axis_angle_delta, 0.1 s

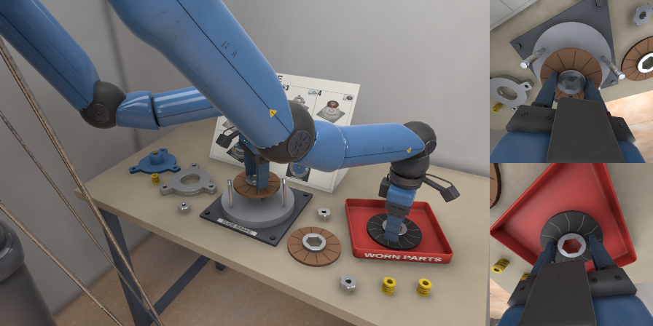R 544 -431 24, 0 0 -100, 99 13 0, 67. L 437 -113 95, 0 0 -100, -44 -90 0, 53. Base. Camera -140 -574 586, 65 56 -52, 63 -77 -4

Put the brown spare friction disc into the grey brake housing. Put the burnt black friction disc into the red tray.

right position: 0.0 0.0 0.2; rotation: -0.07 -1.00 -0.02 0.1
left position: 0.0 0.0 0.1; gripper: 4.3
base: 0.0 0.0 0.0
